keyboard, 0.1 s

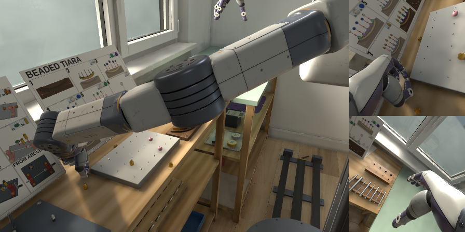R 226 119 1152, 0 100 0, -89 0 45, 96, tips 15 -12 123, 21 106 124, 4 106 125, -13 107 122, -28 104 102. L -251 472 607, 10 99 2, 27 0 -96, 0, tips 18 -35 106, 19 -56 108, 7 -45 62, -10 -43 56, -22 -42 51. Base. Camera 475, 0 44 90, 100 1 0

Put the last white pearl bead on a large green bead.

L> r7
